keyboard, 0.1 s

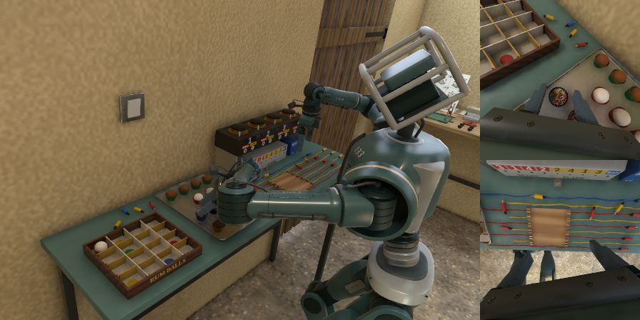R 310 554 1293, 1 100 0, 45 -1 89, 110. L -57 680 980, -67 74 2, 2 0 100, 50. Base. Camera 731, 4 45 89, 100 -10 0

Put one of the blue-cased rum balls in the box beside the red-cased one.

L> f6
